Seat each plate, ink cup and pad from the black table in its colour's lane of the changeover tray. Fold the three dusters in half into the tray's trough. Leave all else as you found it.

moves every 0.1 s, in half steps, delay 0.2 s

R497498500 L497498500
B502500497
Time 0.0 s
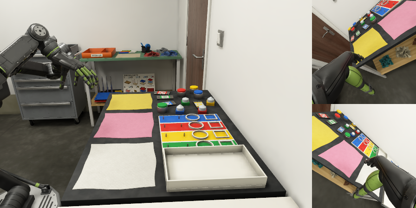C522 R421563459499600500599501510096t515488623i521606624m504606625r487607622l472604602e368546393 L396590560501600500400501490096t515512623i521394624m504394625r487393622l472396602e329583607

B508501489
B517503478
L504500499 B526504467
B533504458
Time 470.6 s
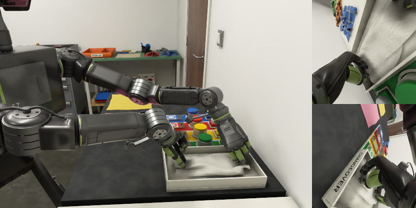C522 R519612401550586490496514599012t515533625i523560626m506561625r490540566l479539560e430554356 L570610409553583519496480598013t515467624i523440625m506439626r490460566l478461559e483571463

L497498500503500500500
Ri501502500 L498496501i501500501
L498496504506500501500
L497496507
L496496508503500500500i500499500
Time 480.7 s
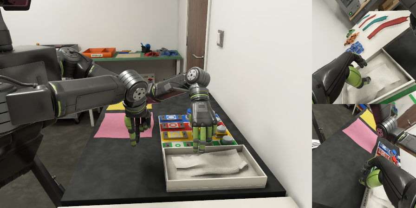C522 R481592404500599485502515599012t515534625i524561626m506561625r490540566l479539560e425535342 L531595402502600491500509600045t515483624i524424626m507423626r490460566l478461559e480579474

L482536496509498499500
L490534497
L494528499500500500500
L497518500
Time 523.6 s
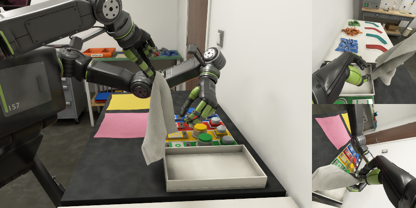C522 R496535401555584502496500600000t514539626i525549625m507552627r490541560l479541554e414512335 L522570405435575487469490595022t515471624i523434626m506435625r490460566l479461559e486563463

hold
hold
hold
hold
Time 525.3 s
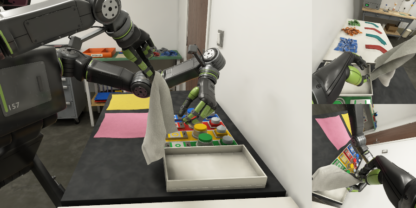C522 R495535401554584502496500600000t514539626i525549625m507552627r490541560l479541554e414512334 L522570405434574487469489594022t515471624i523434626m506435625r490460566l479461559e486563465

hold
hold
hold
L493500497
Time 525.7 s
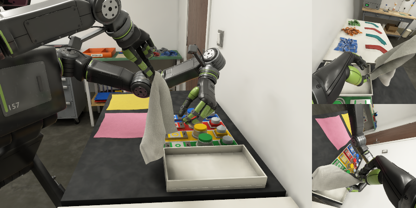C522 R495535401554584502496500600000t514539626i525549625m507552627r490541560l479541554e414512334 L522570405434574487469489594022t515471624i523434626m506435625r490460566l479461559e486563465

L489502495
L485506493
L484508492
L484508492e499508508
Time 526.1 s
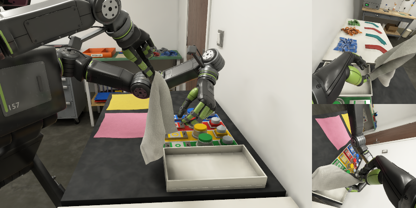C522 R495535401554584502496500600000t514539626i525549625m507552627r490541560l479541554e414512334 L521571404434574487469489594022t515471624i523434626m506435625r490460566l479461559e485565465

L484508492e499506513
L485510496
L483512497
L483512497
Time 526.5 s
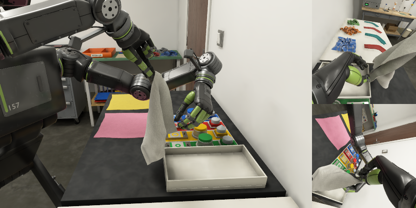C522 R495535401554584502496500600000t514539626i525549625m507552627r490541560l479541554e414512334 L518573402434574487469489594022t515471624i523434626m506435625r490460566l479461559e485566467

L485510496
L486510498
L486508498
L487506499
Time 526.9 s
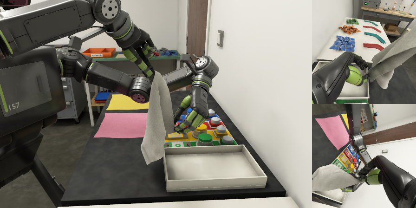C522 R495535401554584502496500600000t514539626i525549625m507552627r490541560l479541554e414512334 L515576402434574487469489594022t515471624i523434626m506435625r490460566l479461559e484570468

L492504499
L494502499
hold
hold
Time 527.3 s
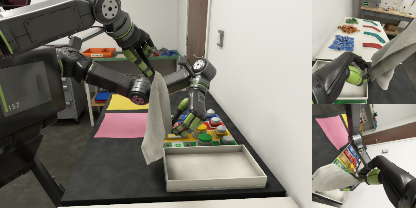C522 R495535401554584502496500600000t514539626i525549625m507552627r490541560l479541554e414512334 L514578401434574487469489594022t515471624i523434626m506435625r490460566l479461559e483573469

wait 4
L492500499
L488506496
L487508495
L487508495
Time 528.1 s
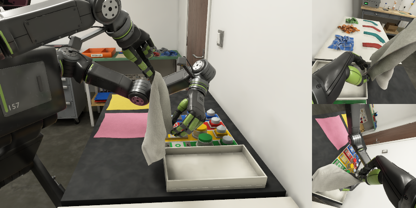C522 R495535401554584502496500600000t514539626i525549625m507552627r490541560l479541554e414512334 L513579401434574487469489594022t515471624i523434626m506435625r490460566l479461559e483573469

L485508496
L486508498
hold
L496498498
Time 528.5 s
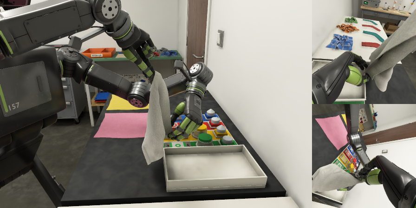C522 R495535401554584502496500600000t514539626i525549625m507552627r490541560l479541554e414512334 L511581400434574487469489594022t515471624i523434626m506435625r490460566l479461559e481576469

hold
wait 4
Lt500495500i500506500m500505500
hold
Lt500495500i500506500m500505500
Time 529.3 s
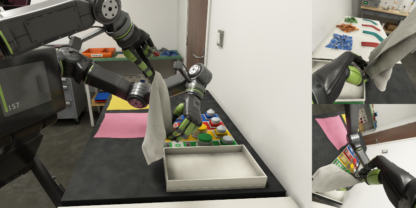C522 R495535401554584502496500600000t514539626i525549625m507552627r490541560l479541554e414512334 L510582400434574487469489594022t515471624i523434626m506435625r490460566l479461559e481577470

Lt500495500i500507500m500505500
Lt500496500i500506500m500505500
Lt500495500i500507499m500505500
Lt500495500i500507499m500505500
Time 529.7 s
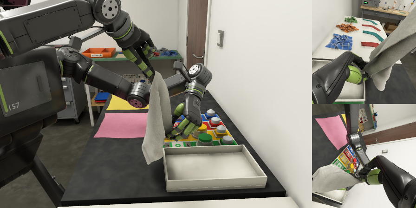C522 R495535401554584502496500600000t514539626i525549625m507552627r490541560l479541554e414512334 L510582400434574487469489594010t515466625i524441626m506441625r490460566l479461559e481577470

Lt500495500i500506499m500505500
Lt500495500i500505499m500505500
Lt500493500i500505499m500505500
Lt500492499m500506499
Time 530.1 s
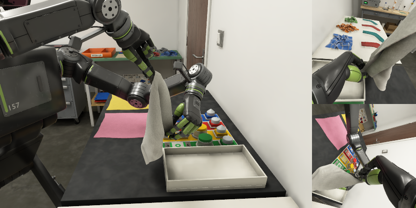C522 R495535401554584502496500600000t514539626i525549625m507552627r490541560l479541554e414512334 L510582400434574487469489594000t515462625i524449626m506447626r490460566l479461559e481577470

Lt500494498i499502499m500503498
Lt501487496i497506498m500508497r500500499l500500499
Lt501482495i497508497m499510496r500500497l501500497
hold
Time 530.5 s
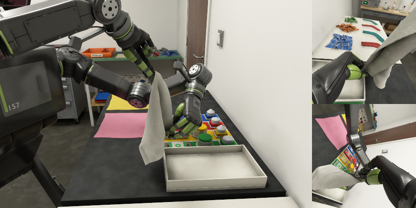C522 R495535401554584502496500600000t514539626i525549625m507552627r490541560l479541554e414512334 L510582400434574487469489594000t515461626i525450626m507448627r490460566l479461559e481577470

Lr500500497
Lr500500497l501500498
Lt501482494l500500498
Lr500500497l500500498
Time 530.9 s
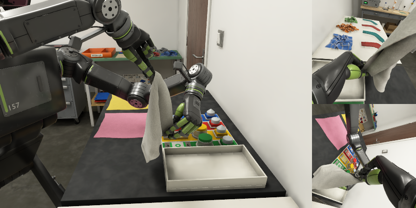C522 R495535401554584502496500600000t514539626i525549625m507552627r490541560l479541554e414512334 L510582400434574487469489594000t515461626i525451625m507449627r490460563l479461556e481577470

Lr500500497l500500498
Ll500499498
Lr500499497l500499498
Ll500499498
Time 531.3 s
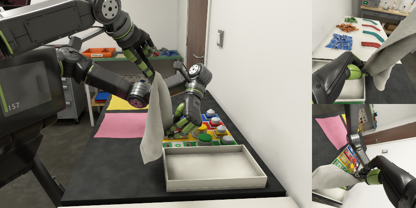C522 R495535401554584502496500600000t514539626i525549625m507552627r490541560l479541554e414512334 L510582400434574487469489594000t515461626i525452625m507449627r491460560l479461554e481577470

Lr499499498
Lr499499499l500499499
hold
Lr500498499l500499499
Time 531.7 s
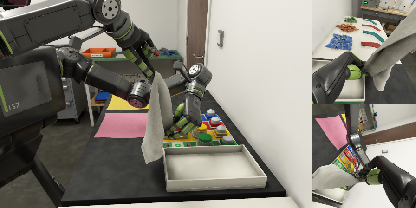C522 R495535401554584502496500600000t514539626i525549625m507552627r490541560l479541554e414512334 L510582400434574487469489594000t515461626i525452625m507449627r490459557l479460552e481577470

hold
hold
hold
hold
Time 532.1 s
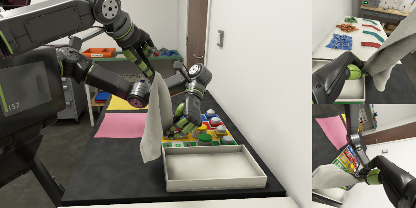C522 R495535401554584502496500600000t514539626i525549625m507552627r490541560l479541554e414512334 L510582400434574487469489594000t515461626i525452625m507449627r490457556l478458551e481577470

hold
hold
hold
hold
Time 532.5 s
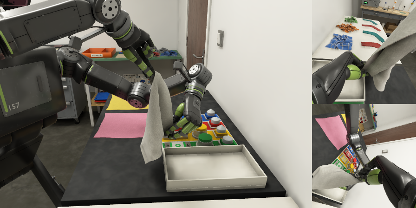C522 R495535401554584502496500600000t514539626i525549625m507552627r490541560l479541554e414512334 L510582400434574487469489594000t515461626i525452625m507449627r490457556l478458551e481577470

hold
L500496500
L503492500
L507490500
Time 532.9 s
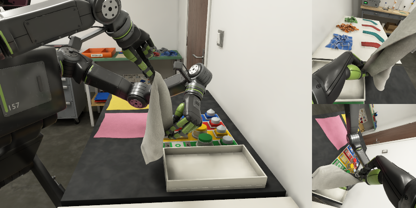C522 R495535401554584502496500600000t514539626i525549625m507552627r490541560l479541554e414512334 L510582400434574487469489594000t515461626i525452625m507449627r490457556l478458551e481576470

L510488500
L510488500
L510486500
L511486502
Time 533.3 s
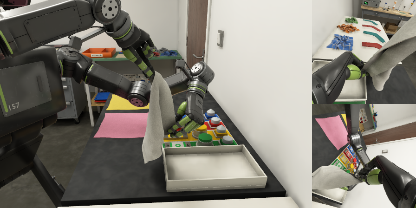C522 R495535401554584502496500600000t514539626i525549625m507552627r490541560l479541554e414512334 L513580400434574487469489594000t515461626i525452625m507449627r490457556l478458551e482574468

L511486502
L510488500
L507490500
L504490499
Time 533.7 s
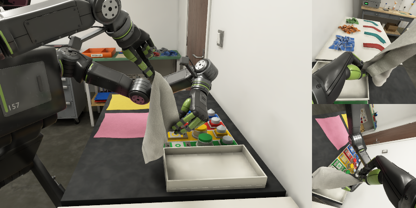C522 R495535401554584502496500600000t514539626i525549625m507552627r490541560l479541554e414512334 L516577401434574487469489594000t515461626i525452625m507449627r490457556l478458551e484570467

L504492499
hold
hold
hold
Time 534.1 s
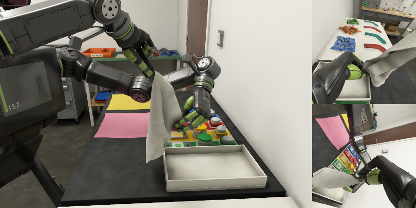C522 R495535401554584502496500600000t514539626i525549625m507552627r490541560l479541554e414512334 L518576401434574487469489594000t515461626i525452625m507449627r490457556l478458551e484568466

hold
hold
hold
hold
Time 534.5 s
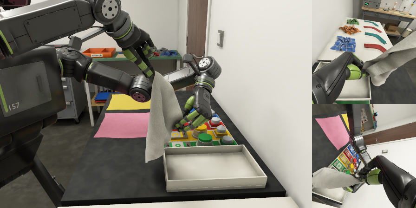C522 R495535401554584502496500600000t514539626i525549625m507552627r490541560l479541554e414512334 L518576401434574487469489594000t515461626i525452625m507449627r490457556l478458551e484568466

hold
hold
hold
hold
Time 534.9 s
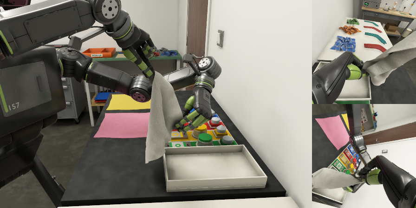C522 R495535401554584502496500600000t514539626i525549625m507552627r490541560l479541554e414512334 L518576401434574487469489594000t515461626i525452625m507449627r490457556l478458551e484568466

hold
hold
hold
hold
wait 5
